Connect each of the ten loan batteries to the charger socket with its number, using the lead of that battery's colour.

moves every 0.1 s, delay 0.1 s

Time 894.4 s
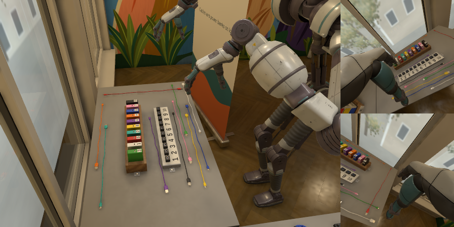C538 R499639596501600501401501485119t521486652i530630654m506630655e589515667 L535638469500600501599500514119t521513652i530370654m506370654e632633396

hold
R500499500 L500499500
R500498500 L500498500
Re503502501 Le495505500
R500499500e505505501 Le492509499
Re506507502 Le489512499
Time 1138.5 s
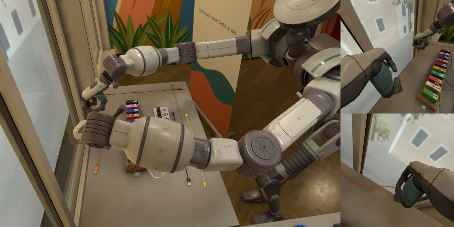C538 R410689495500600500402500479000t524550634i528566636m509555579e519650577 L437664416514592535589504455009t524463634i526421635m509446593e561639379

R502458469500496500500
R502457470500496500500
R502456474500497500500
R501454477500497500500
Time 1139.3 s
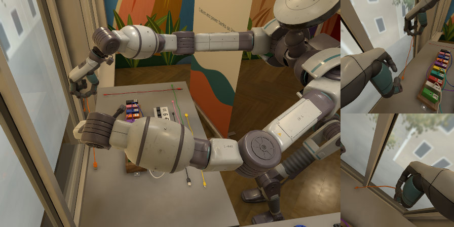C538 R411651475500600500405500469000t524550634i528566636m509555579e516627559 L437664416514592535589504455009t524463634i526421635m509446593e561639379

R508452499500492500500 L498501515
R514451499500487500500 L496503528
R517451501500484500500e502476505 L495504536
R518453501500483500500e501474502 L494504538
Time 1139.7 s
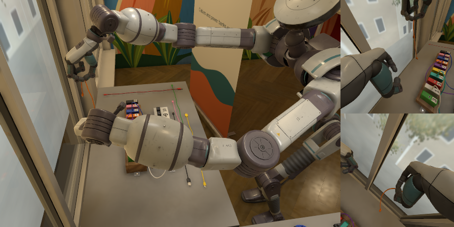C538 R415630474500600500410499456000t524550634i528566636m509555579e516617558 L436665423514592535589504455009t524463634i526421635m509446593e560640382

R518455500500484500500 L494504538
R518459499500484500500 L495504537
R517462499500484499500 L495504537e492501511
R517463500501484499500 L494503536e493500511
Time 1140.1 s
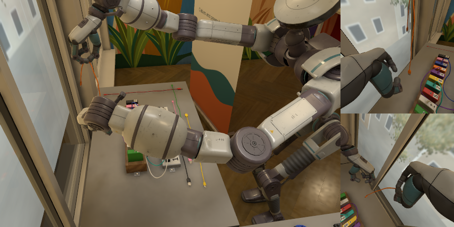C538 R423611474499600499424499436000t524550634i528566636m509555579e517608558 L433667439514592535589504455009t524463634i526421635m509446593e556641387

R518465500501483500500 L495502534e492501512
R517470500500484500500 L496503528e493502511
R510482500500491499500 L498501516
R503494499500497499500
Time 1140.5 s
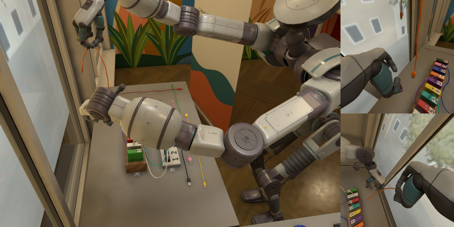C538 R430597474499600500440499420000t524550634i528566636m509555579e519601555 L431668453514593535589504455009t524463634i526421635m509446593e553642391

R500501499
hold
hold
hold
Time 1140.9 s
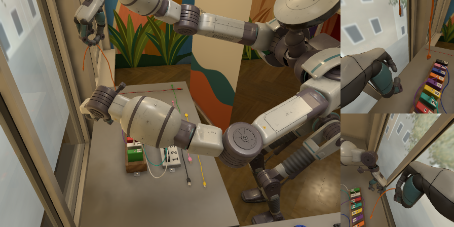C538 R430597474500600500441500419000t524550634i528566636m509555579e519601555 L431668453514592535589504455009t524463634i526421635m509446593e553642391

R500499501
hold
R500500500
hold
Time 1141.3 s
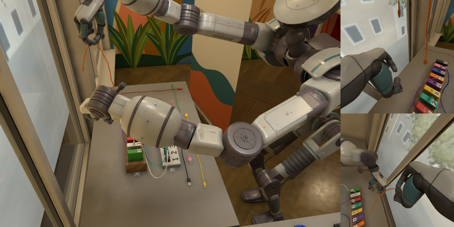C538 R430597474500600500441500419000t524550634i528566636m509555579e519601555 L431668453514592535589504455009t524463634i526421635m509446593e553642391

hold
hold
hold
hold
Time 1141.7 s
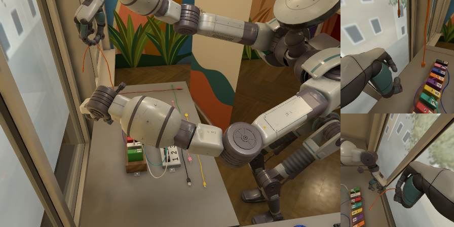C538 R430597474500600500441500419000t524550634i528566636m509555579e519601555 L431668453514592535589504455009t524463634i526421635m509446593e553642391

hold
hold
hold
hold
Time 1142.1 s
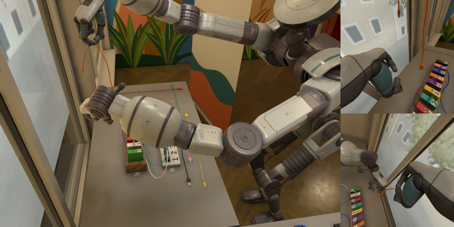C538 R430597474500600500441500419000t524550634i528566636m509555579e519601555 L431668453514592535589504455009t524463634i526421635m509446593e553642391

hold
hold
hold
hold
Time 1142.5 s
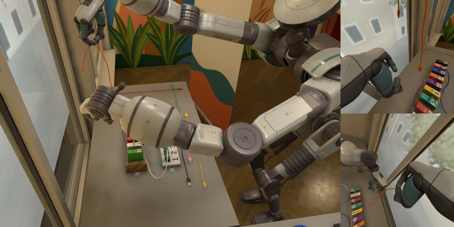C538 R430597474500600500441500419000t524550634i528566636m509555579e519601555 L431668453514592535589504455009t524463634i526421635m509446593e553642391

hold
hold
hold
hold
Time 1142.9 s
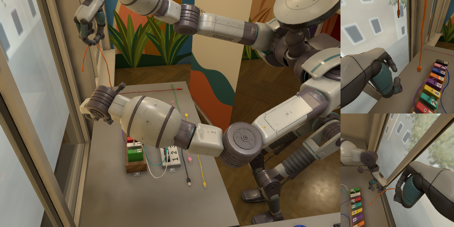C538 R430597474500600500441500419000t524550634i528566636m509555579e519601555 L431668453514592535589504455009t524463634i526421635m509446593e553642391

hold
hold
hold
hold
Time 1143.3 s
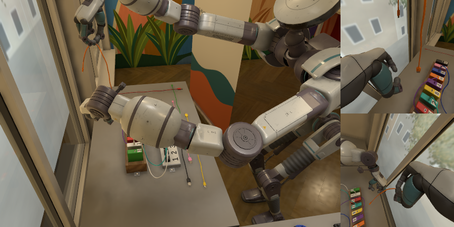C538 R430597474500600500441500419000t524550634i528566636m509555579e519601555 L431668453514592535589504455009t524463634i526421635m509446593e553642391

L501500506500503500500
L503500513501507499500
L504501519501511499500
L505501521501512499500
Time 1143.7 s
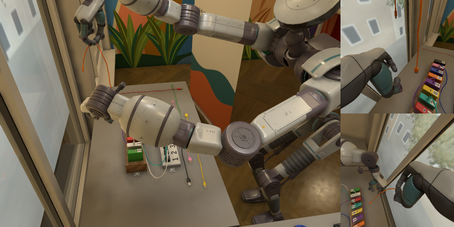C538 R431597474500600500441500419000t524550634i528566636m509555579e519601555 L432668456517592535586504449009t524463634i526421635m509446593e551642395

L505500522501513498500
L506499522501512498500
L510499521501509499500
L514500519501506499500
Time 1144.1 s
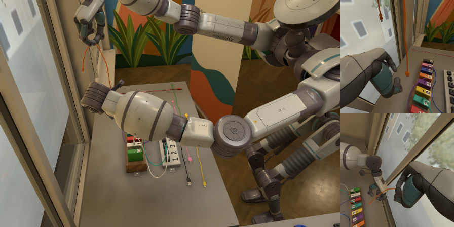C538 R430597474500600500441500419000t524550634i528566636m509555579e519601555 L435668465524591533576503435009t524463634i526421635m509446593e546642402

L515500514
L512499509500501500500e505501491
L506499504
hold
